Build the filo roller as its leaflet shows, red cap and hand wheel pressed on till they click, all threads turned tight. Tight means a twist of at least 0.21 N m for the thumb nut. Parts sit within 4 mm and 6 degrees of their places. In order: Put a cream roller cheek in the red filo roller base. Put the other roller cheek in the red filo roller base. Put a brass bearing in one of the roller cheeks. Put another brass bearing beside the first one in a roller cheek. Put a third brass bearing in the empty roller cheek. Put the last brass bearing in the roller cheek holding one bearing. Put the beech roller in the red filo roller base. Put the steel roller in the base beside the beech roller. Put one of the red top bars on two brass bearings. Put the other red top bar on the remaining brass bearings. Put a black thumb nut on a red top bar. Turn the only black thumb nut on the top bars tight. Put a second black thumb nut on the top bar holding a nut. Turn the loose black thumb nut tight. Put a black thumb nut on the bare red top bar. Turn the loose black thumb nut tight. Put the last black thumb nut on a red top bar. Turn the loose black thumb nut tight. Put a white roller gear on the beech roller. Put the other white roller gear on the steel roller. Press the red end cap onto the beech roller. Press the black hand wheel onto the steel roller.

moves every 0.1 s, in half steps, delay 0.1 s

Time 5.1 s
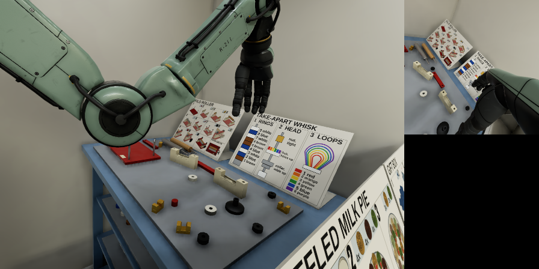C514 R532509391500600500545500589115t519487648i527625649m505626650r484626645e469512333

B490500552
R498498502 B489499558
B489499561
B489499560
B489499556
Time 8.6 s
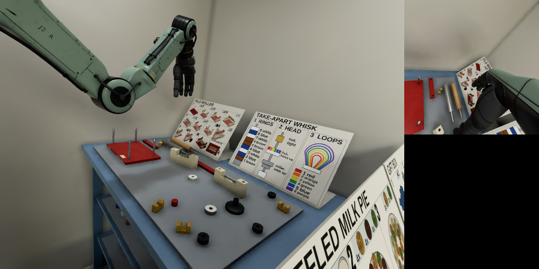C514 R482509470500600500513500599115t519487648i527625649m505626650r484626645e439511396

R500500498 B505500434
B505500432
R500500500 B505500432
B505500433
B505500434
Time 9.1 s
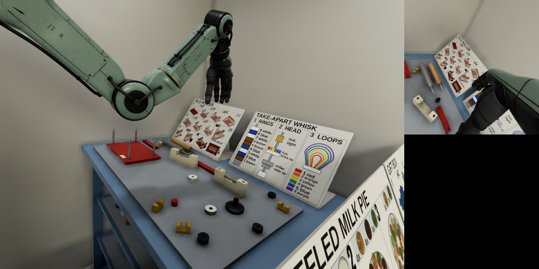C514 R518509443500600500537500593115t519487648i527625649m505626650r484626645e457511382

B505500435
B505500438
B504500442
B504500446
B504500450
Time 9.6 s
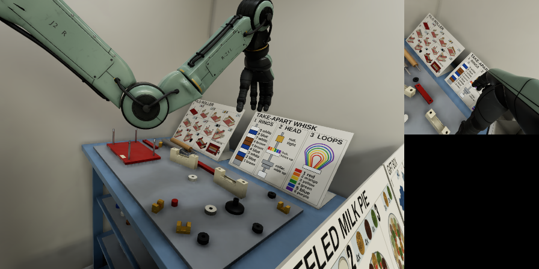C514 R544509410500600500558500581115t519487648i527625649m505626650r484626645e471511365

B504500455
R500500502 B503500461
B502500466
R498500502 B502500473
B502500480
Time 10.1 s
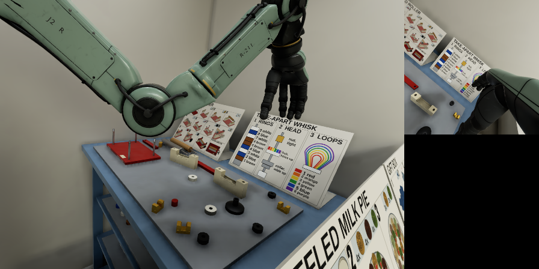C514 R557509386500600500570500571115t519487648i527625649m505626650r484626645e478511352

B501500487
R499500504 B500500494
hold
hold
hold
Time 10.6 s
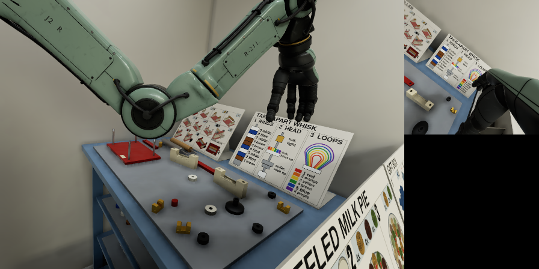C514 R558509381500600500573500569115t519487648i527625649m505626650r484626645e479512349

hold
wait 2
Ri501500500m501500500r500485501
Ri502500500m502500500r500454492
Ri503500500m502500500r502428461
Rm502500500r503441441
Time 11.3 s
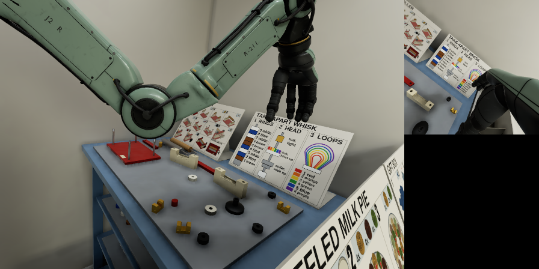C514 R558509381500600500572500569115t519487648i528625649m506626650r484606646e479512349

Rr503471449
hold
Rr500499492
Rt500501500i500497501m500499500r500501494
R492506508t500504501i500493501m500496500
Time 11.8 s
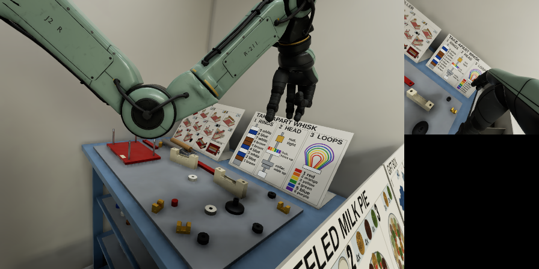C514 R558509381500600500572500569115t519487647i530625649m508626650r487547583e479512349

R481516520500498500500t500507501i500490501m500492500
R462530541500496500500t500509501i500490500m500490500
R446540560500494500500t500510500i500490499m500489500
R435552574500492500500t500511500i500490500m500489500
R431556579500492500500t500511500i501490500m500489500
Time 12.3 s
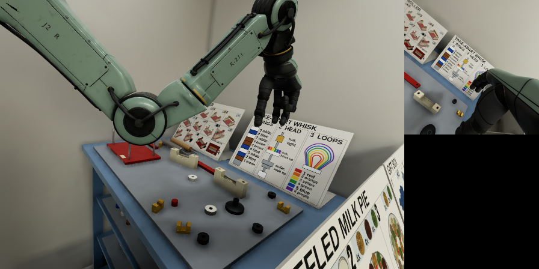C514 R551515390500600500571500571096t520497649i530611650m508615650r487549579e473518353

R429558581500492500500t500511500i501490500m500489500
R427558580500492500500t500511500i500489500m500490500
R427558580500492502500t500511500i500489500m500489500
R427558582500492502500t500510500i500489500m500489500
R427558582502492500500t500510500i500495500m500489500
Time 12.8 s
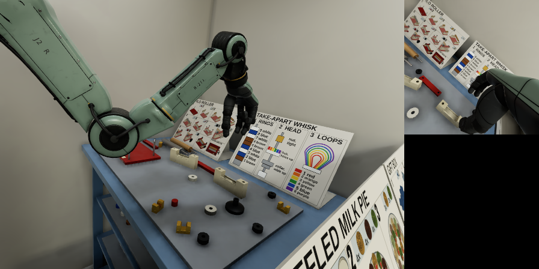C514 R531531412500600499565500576062t520514649i531594650m508598650r487549579e455529361

R427558582502492500500t500508500i500496500m500495500
R427558580502492500500t500502500m500496500
R427560580500492500500t500502500
R427558580500492500500t500503499i500497499m500497499
R427558580502492500500t499500500i500499500m501500500
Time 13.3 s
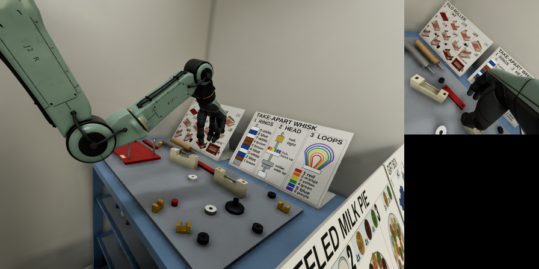C514 R511547434500600499559501581044t520524649i531587650m508587650r487549579e439536365

R432556577502492500500t500501500i500501500m500501500
R437550570502492500500i500501500
R451538555502494500500
R467526538502496500500
R481514520
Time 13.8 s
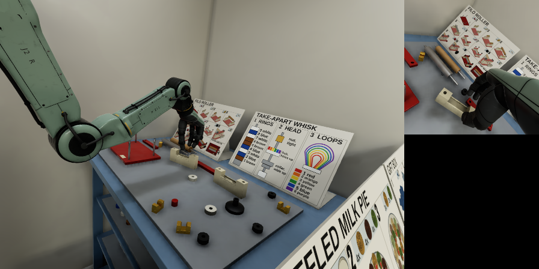C514 R493561454500600499554501584042t519526649i531586650m508587650r487549579e429539368

hold
R500500500
hold
hold
hold
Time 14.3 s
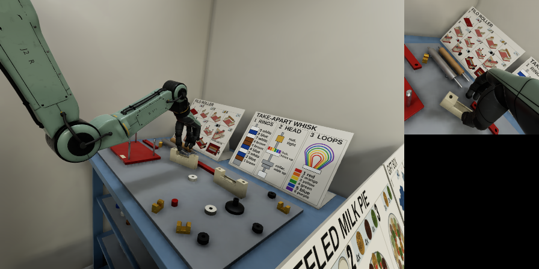C514 R491563457500600500553500585042t520526649i531586650m508587650r487549579e428539368

hold
R502500498
hold
hold
R500512498
R500528498
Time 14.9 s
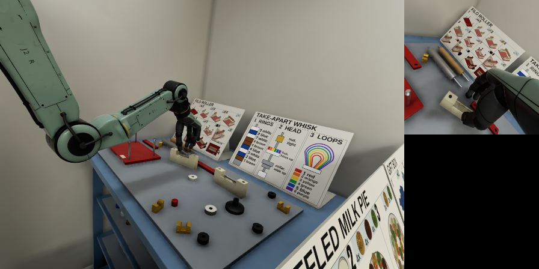C514 R491563457500600500553500585042t520526649i531586650m508587650r487549579e428539368

R500540498
R500544500
R500540500500500498500
R500532500
R500518500
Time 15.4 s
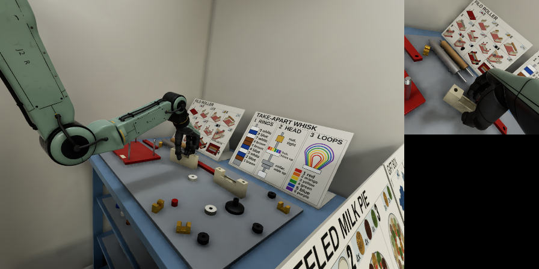C514 R492574456500600500553500585042t520526649i531586650m508587650r487549579e426540366

hold
hold
R498498500t500502500i500499500m500499500
Rt500505500i500496500m500495500
hold
Rt500504500i500496500m500495500
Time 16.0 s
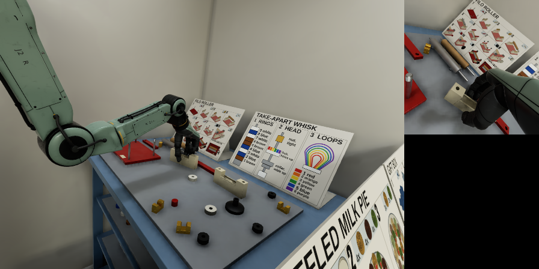C514 R491575456500600500553500585039t520528649i531585650m508586650r487549579e425540365

Rt500504500i500496500m500495500
Rt500504500i500496500m500495500
Rt500504500i500496500m500495500
Rt500504500i500496500m500495500
Rt500504500i500496500m500495500
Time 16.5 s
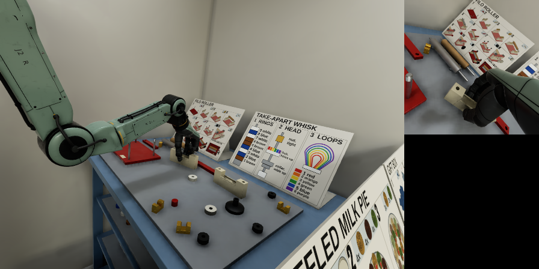C514 R491575456500600500553500585025t520534649i531579650m508577650r487549579e425540365

Rt500501500i500496500m501500500
Rt500499500i500499501m500501500
Rt500510497i499497499m500495498r500500499
Rt501520494i498493497m499490496r500500496
Rt502526491i498489495m499487494
Ri499489496m499488495r500500496
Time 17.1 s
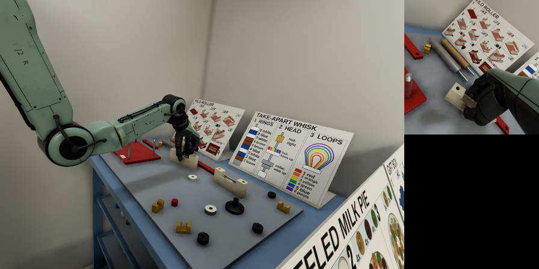C514 R491575456500600500553500585019t520537648i530575650m508575650r487549577e425540365

R502500500r500500497
Rt502523492r500500497
Rr500501497
hold
Rr500501497
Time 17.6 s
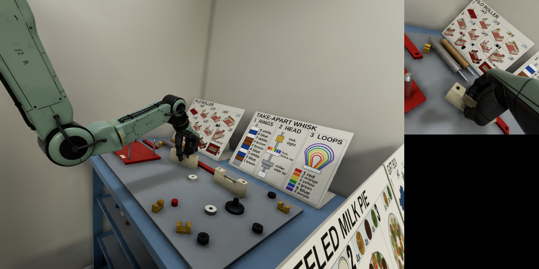C514 R492575456500600500553500585018t520538648i531575649m508575649r487549572e425540365

hold
Rr500501497
R498498500
hold
Rm500488495r500501499
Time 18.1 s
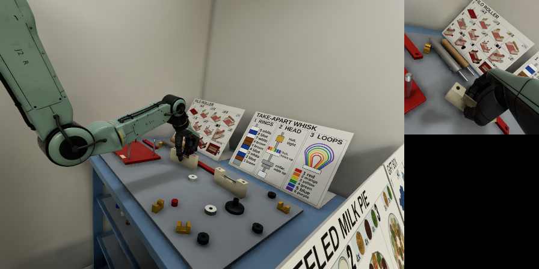C514 R491575456500600500553500585018t520538648i531575649m508575650r487551568e425540365

R500500502
hold
R500490500
R500474500
R496450501500498500500
R487428505500494500500
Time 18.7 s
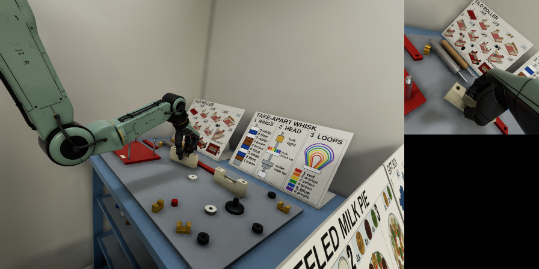C514 R491573457500600500553500585018t520538648i531575649m509575650r487552568e426540366

R466422513500484500500
R439430527500472502500
R418440537500462502500
R409442540498458500500
R405450541498456500500
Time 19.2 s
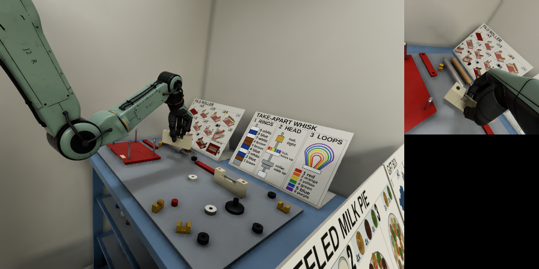C514 R479555462500600500535499594018t520538648i531575649m509575650r487552568e427538371

R400468544500452502500
R396484545500450502500
R394492546500450502500
R394494546500450502500
R391492548500448502500
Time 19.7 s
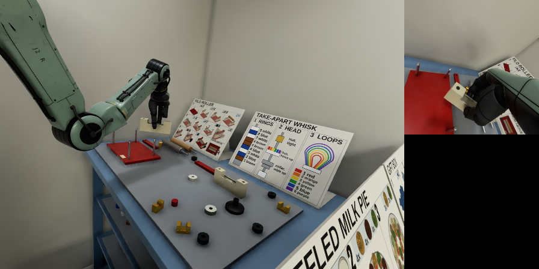C514 R449547475501600500487500599018t520538648i531575649m509575650r487552568e424535382

R389494547502448502500
R392494546502450502500
R398496543500454502500
R407500539500458502500
R432510528502468502500
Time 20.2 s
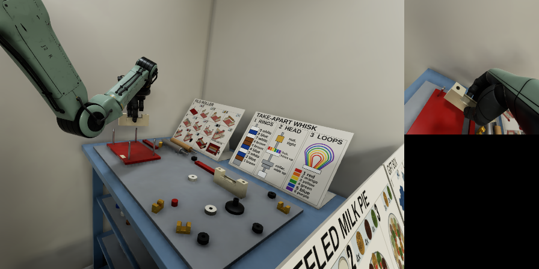C514 R423546486501600500447501585018t520538648i531575649m509575650r487552568e420530392

R466524515502482502500
R489524504
R498512500
hold
hold
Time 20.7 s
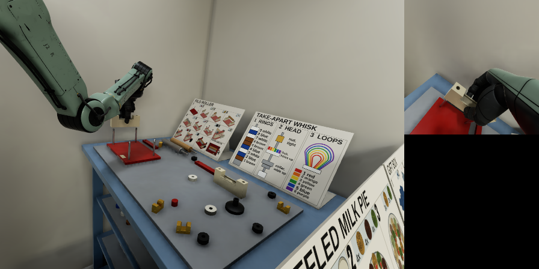C514 R414550490500600500435500576018t520538648i531575649m509575650r487552568e418528395

R498508498
R501516496502500498500
R501522496
R500528498
R502542500
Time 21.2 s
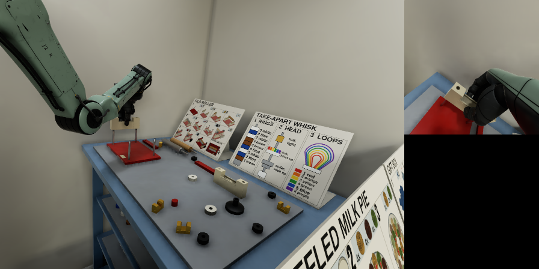C514 R414553490501600501435500576018t520538648i531575649m509575650r487552568e417530393

R502554500
R500560500
R500558500
R500546498
R500532498
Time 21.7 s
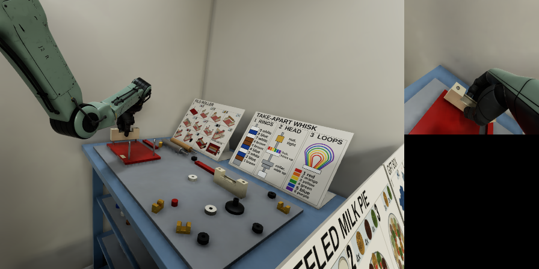C514 R414568490501600501435500576018t520538648i531575649m509575650r487552568e416532389

R500514500
R500502500
hold
R498502500
Rt502517495i498491498m499491497
Rt501506499i499497499m500497499
Rt500499500i500501500m500501500
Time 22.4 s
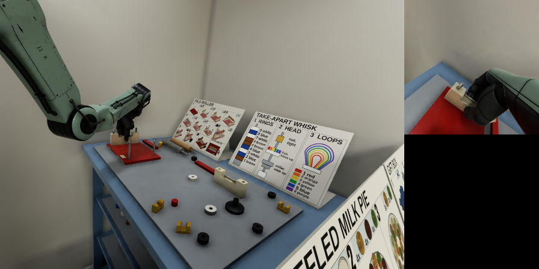C514 R414572490501600501435500576020t520537648i530575649m508575650r487552568e416533388

hold
Ri500501500m500501500
Rt500500499i500501500m500501500
Rt500498500i500503500m500503500
Rt500493500i500507500m500507500r500499503
Rr500499506
Ri500503500r500499506
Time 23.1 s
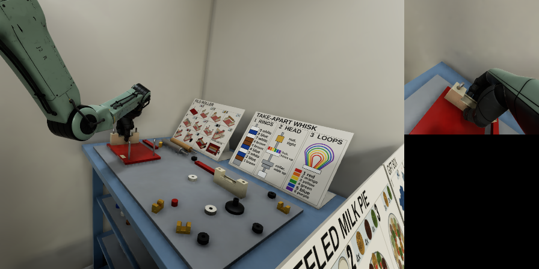C514 R414572490501600501435500576031t520531648i531581649m509581650r487551569e416533388

R502500500r500499507
Rr500499506
R500496500i500500501r500498505
R500480500
R502462498
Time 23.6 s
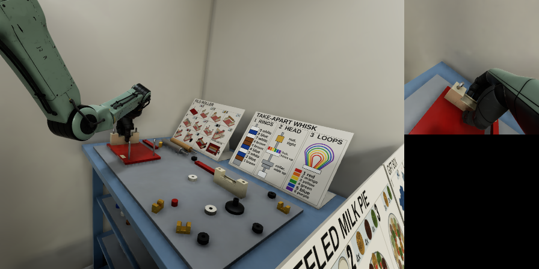C514 R414572490501600501435500576036t519528648i531583650m509584650r487549578e416533388

R507444495500502500500
R519436488500506500500
R550444470500518500500
R581458450500528502500
R595472439498534502500
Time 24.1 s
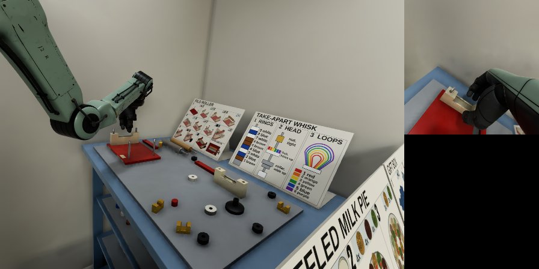C514 R419558486501600502440499580036t519528648i531583650m509584650r487548579e418533388

R598482437498536500500
R600486438498536500500
R600488438498536500500
R600492436498536500500
R602494436498536500500
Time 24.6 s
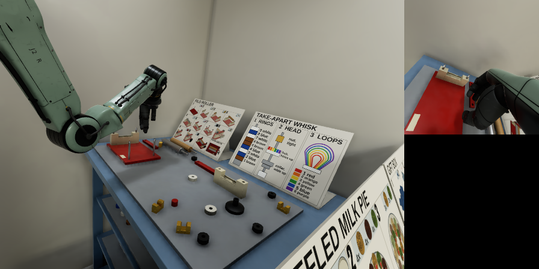C514 R446552470501600501469499595036t519528648i531583650m509584650r487548579e423537376

R602500436498538500500
R602506436498538500500
R602512438498536500500
R602514438498536500500
R600516436498536500500
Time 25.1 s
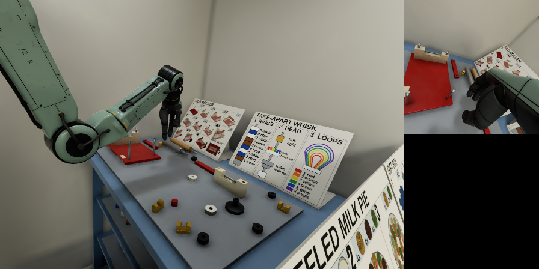C514 R474552452500600501504499600036t519528648i531583650m509584650r487548579e428539367

R602516436498538498500
R602516438498538498500
R600516438498536498500
R600516438500536500500
R602516438500536500500
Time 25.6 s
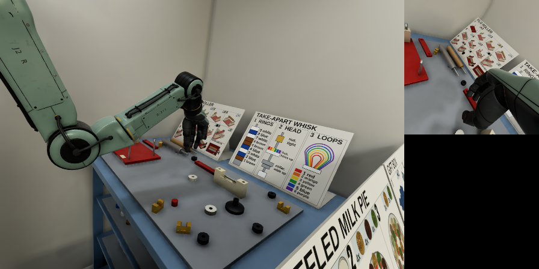C514 R501556435500600500538500593036t519528648i531583650m509584650r487548579e433539361

R602516436498536498500
R600516438498538498500
R592516442498534498500
R581518450498530498500
R560516462498522498500
